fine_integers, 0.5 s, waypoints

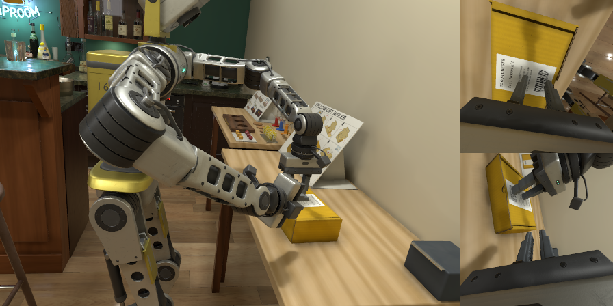R 430 -240 142, 69 66 -31, 36 7 93, 14. L 460 -89 90, 0 0 -100, -98 -20 0, 34. Base. Camera 200 -930 480, 7 95 -32, 99 -4 11
43013,-23958,14176,11077,20100,15833,1414,46017,-8909,8982,-24307,19879,-46,3400,0,0,0

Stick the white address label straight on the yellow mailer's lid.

42997,-24151,14266,11122,20133,15883,1414,45779,-8896,8413,-24302,19904,-16,3400,0,-1,-3
